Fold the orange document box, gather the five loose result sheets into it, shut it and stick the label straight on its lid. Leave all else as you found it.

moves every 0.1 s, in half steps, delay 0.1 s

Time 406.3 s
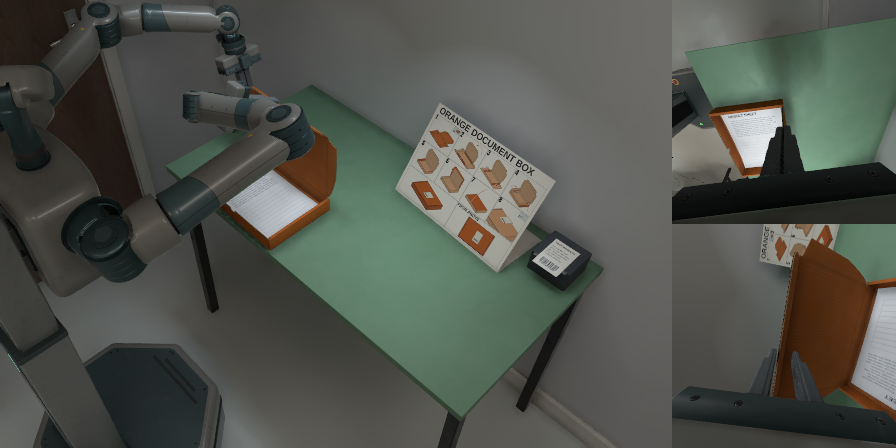C548 R459783619563551559464586464028e475727522 L439809651520595476572502570002e343736645

R508466506444500560500
R514472514447498560500
R514482517454498555500
R514492514457498548500
R514498512464500540500
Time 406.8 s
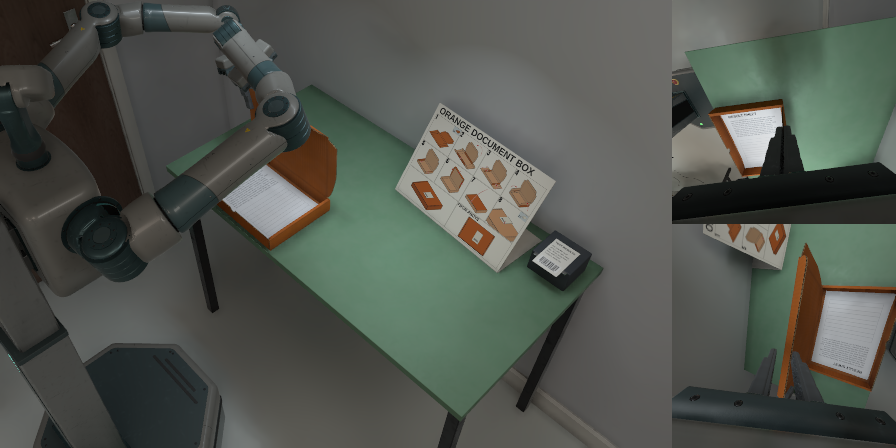C548 R462777621531591529435542437028e473720521 L440809651520595476572502570002e343736645

R512502510472500531500
R511508509477500525500
R512510507481500520500
R510510506482500519500
R512508507482500519500
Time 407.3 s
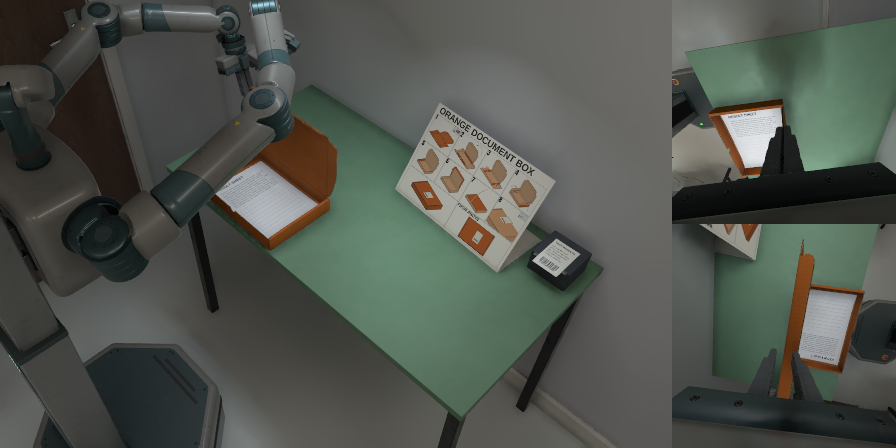C548 R465778625508599508428511431028e464724534 L440809651520595476572502570002e343735645

R507514504483500517500
R495530493
R487546484
R487552478e531528484
R491554482e524528486
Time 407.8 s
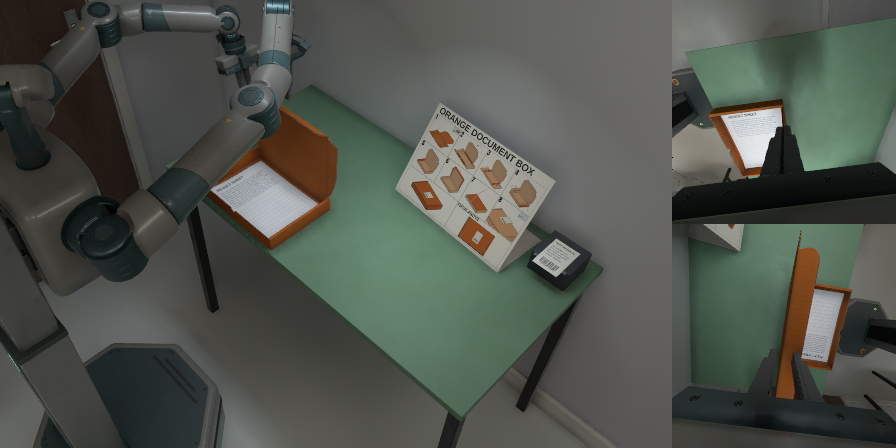C548 R464784625498600498428497430028e456729542 L439809651520595476572502570002e343735645

R495560488e518534494
R496556492500500500500e511530496
R499544494e504526501
hold
hold
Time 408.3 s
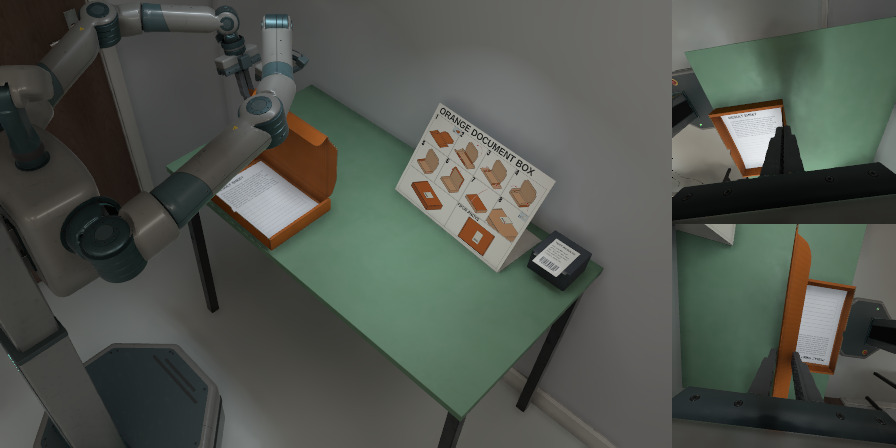C548 R463793623498600498428497430028e461733539 L439809651521595477572502570002e343736645

hold
hold
hold
hold
R506506502501500498472
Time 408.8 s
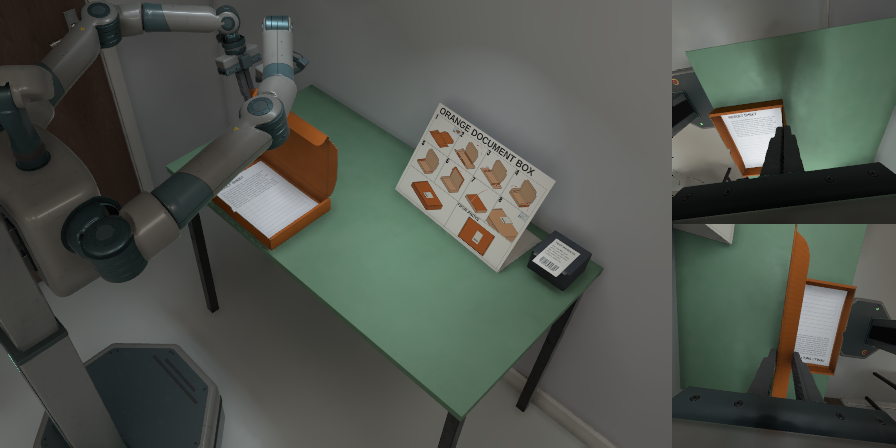C548 R463794623498600498428497430028e461734539 L439809651520595476572502570002e344736645

R510506506
hold
hold
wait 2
R491490489501500498540
R481472482501500498540
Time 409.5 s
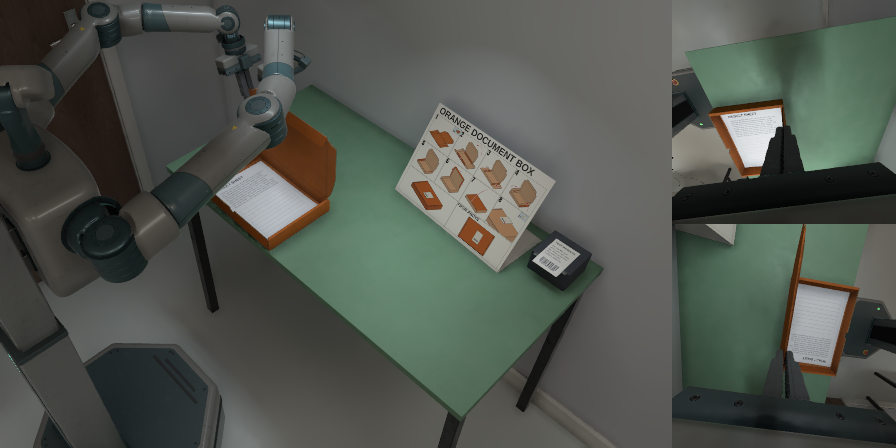C548 R465794624498600498428497431005e460734540 L439809651520595476572502570002e343736645

R483440483501498498540
R498418480502498501522
R538426451508500506500
R579450415514500514500e590488401
R612472388519500518500e615506369
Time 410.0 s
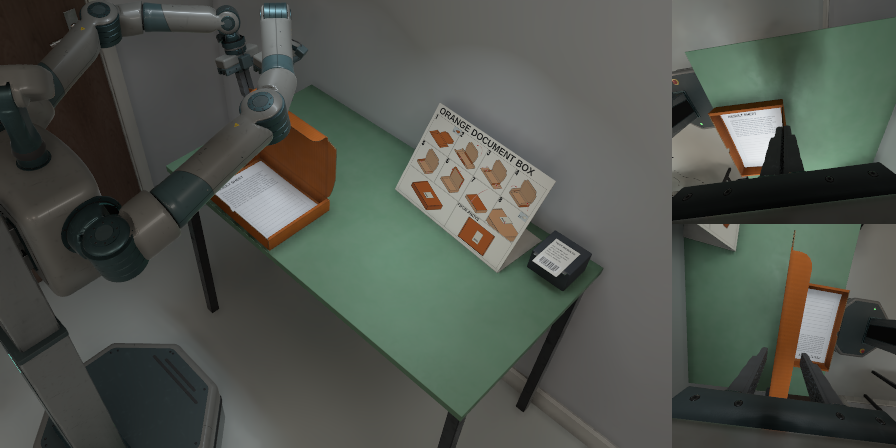C548 R464782620497600500428498430060e464728535 L439809651520595476572502570002e343735645

R621484377519500521500e606518357
R620498378519502518500
R615512385517502517500
R608540395516500516500
R598572410513500513500e544562407
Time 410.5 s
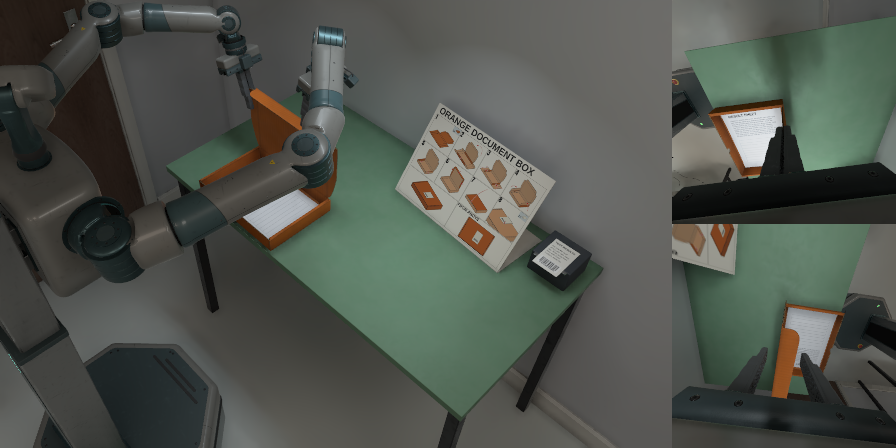C548 R491780595484598515428498431060e488732503 L440809651520595476572502570002e343735645

R568610440508500509500
R535632474505500507500
R502620501
R484586516
R483542514 L496498499
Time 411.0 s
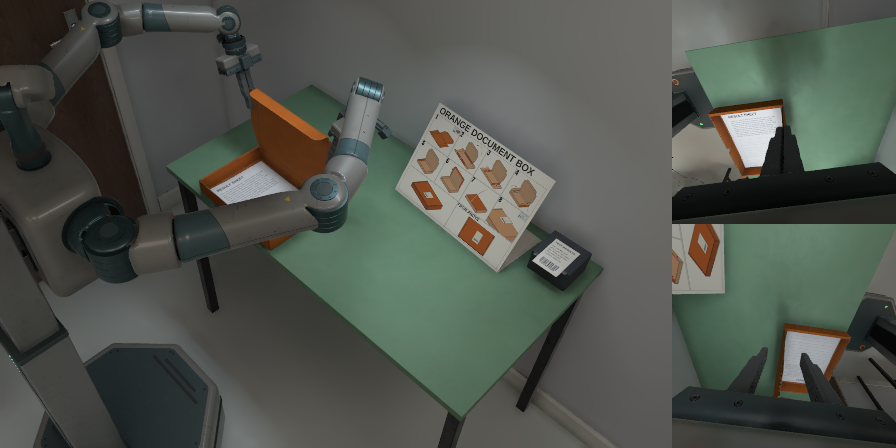C548 R505800583476595521428497430060e494748489 L440809651520595477572502570002e343735645

R489516507
hold
hold
hold
hold
hold
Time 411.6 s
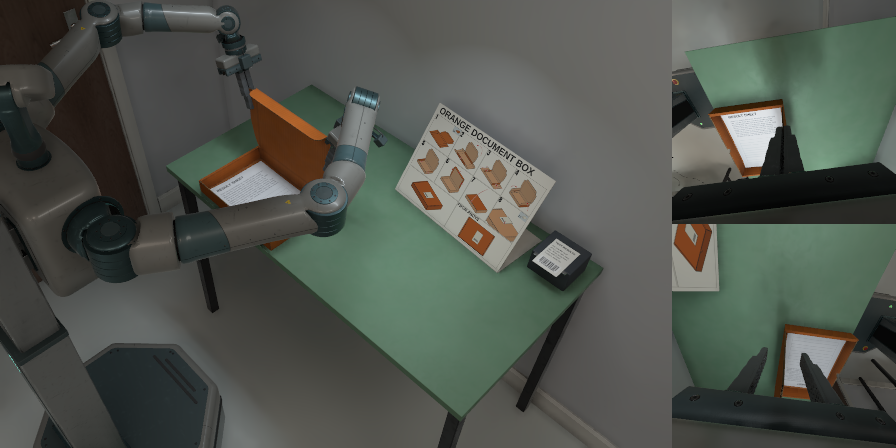C548 R503809585476595521428497430060e494751490 L440809651520595476572502570002e343735645

R494496501 L496498499
hold
hold
R497498500
hold
hold
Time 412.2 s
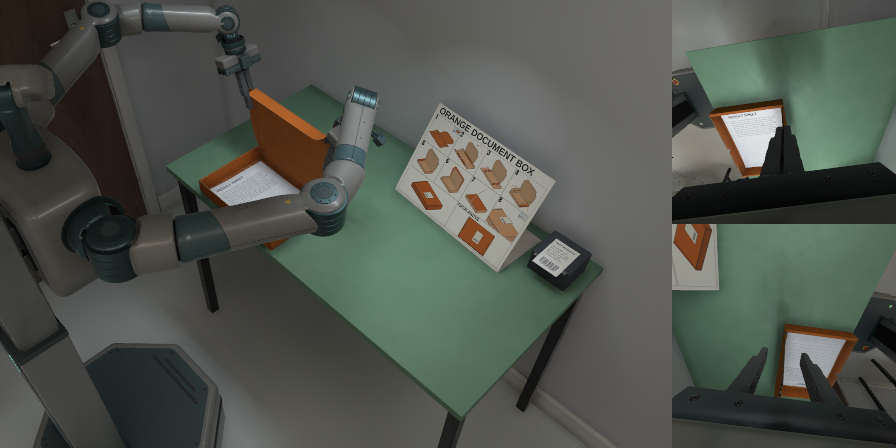C548 R502808586476595521428497430060e494751490 L439809651520595476572502570002e343735645

R498498499501500498460
R498498499501500498460
R497498497500500500460
R497498497500500500480
R497498497500502500500 L497498497500498500500
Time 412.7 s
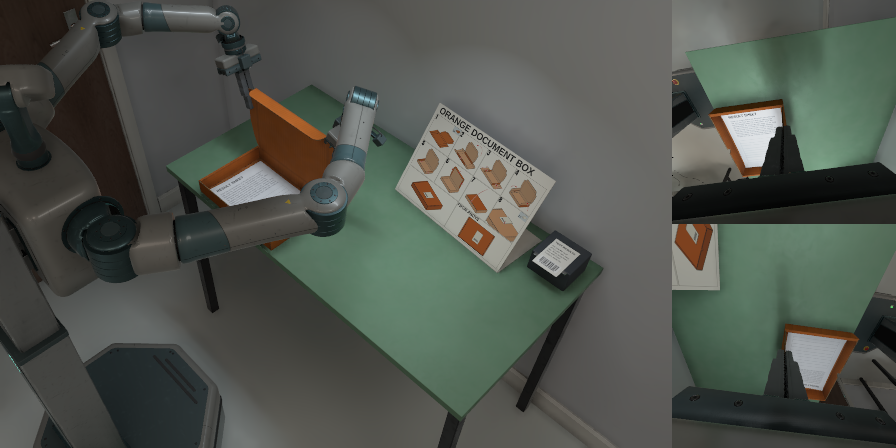C548 R502809586477595521428498430002e494751490 L439809651520595476572502570002e343735645

R489498491503526497500e508498475 L489498491503476497500
R480498483505554494500e516494440 L481498482507446495500
R471500478509574492500e517494420 L476498472508426491500e429460514
R465500479511578493500 L477500468506420490500e442444504
R469502482511576496500 L480502468505424488500e463438495
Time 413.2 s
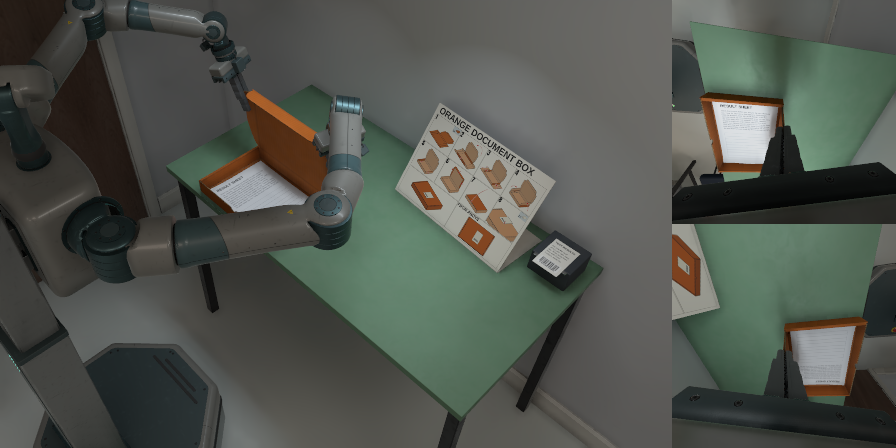C548 R499809583490595531409504458002e497750480 L436809648530595489545496589002e334731647

R470502486511572496500 L484502469502428488500e481442489
R470502486511568496500e502510476 L483502470502432488500e492450488
R469504487514564496500e502532486 L485504472503436487500e497478495
R472506490518562497500 L487508471504438483500e496514505
R471510491522564495500 L489512470504438480500e498552514
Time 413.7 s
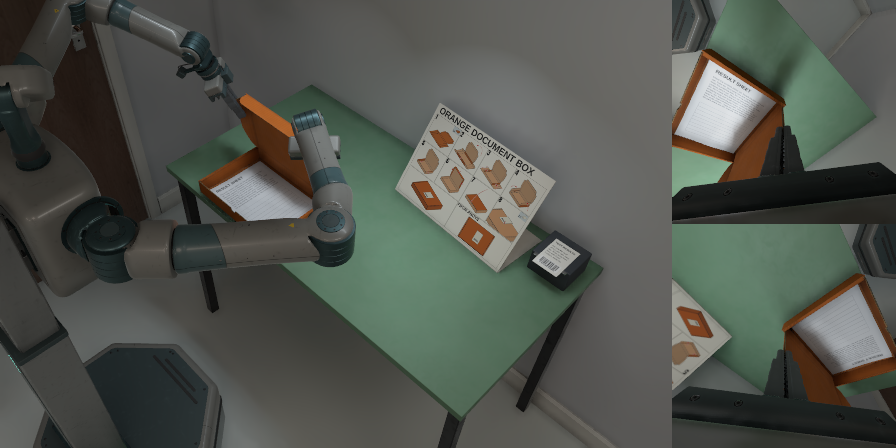C548 R492810580513591540401509511002e498751469 L433810642541591511492491599002e326718646

R468510492525566495500 L487512468504434477500e505580519
R468514492528568495500 L489516470505432473500e517584517
R474524497539564488500 L494526476509436461500
R480534499547558482500 L500536482517442452500
R487544503553546474500 L505546488522454445500
